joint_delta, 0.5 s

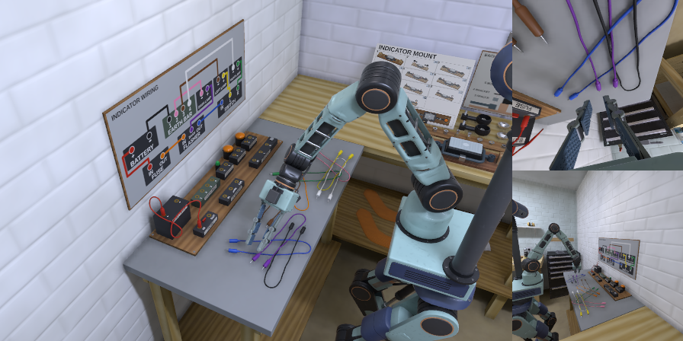R joints -25 30 -24 126 87 51 33, 469 210 64, 19 65 -73, -97 23 -5, 28. Torso joints 341. Base. Camera 147 967 1009, 31 -71 -63, -92 -40 0

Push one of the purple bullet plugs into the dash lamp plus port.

R521518508508530526488500 B500500500
